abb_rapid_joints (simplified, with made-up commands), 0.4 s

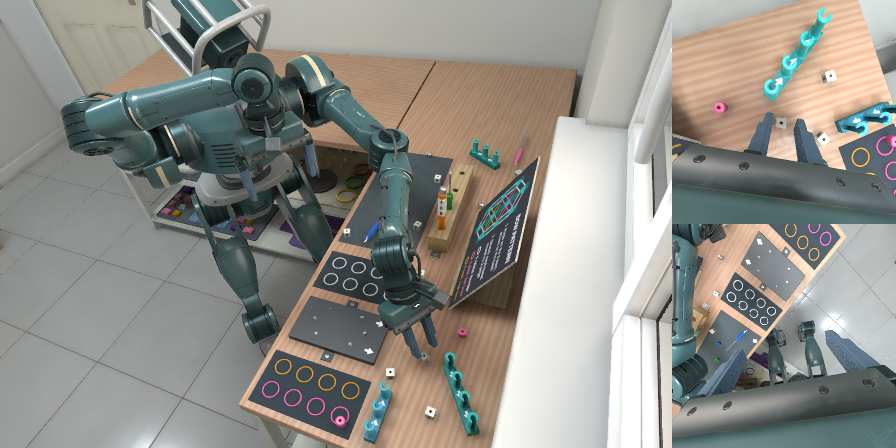R joints 134 13 -102 79 -48 98 -116, 416 -17 1100, 0 0 -100, 0 -100 0, 110. L joints 84 7 -84 42 66 -71 43, 700 99 815, 40 3 -91, 9 -100 0, 30. Torso joints 271. Base. Camera 1105 -186 1638, -68 25 -69, 46 88 -13
T_ROB_R: MoveAbsJ [133.7,12.6,-101.9,78.6,-48.1,97.5,-115.7], v10, fine, tool0;
T_ROB_R: g_MoveTo 110.0;
T_ROB_L: MoveAbsJ [83.6,7.1,-84.0,42.3,65.9,-70.7,42.9], v10, fine, tool0;
T_ROB_L: g_MoveTo 30.0;
Set_torso [271.5];
Set_base [0.0,0.0,0.0];

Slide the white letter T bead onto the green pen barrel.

T_ROB_L: MoveAbsJ [80.4,5.1,-84.9,39.4,62.7,-68.4,48.9], v100, fine, tool0;
Set_base [0.0,-0.1,0.0];
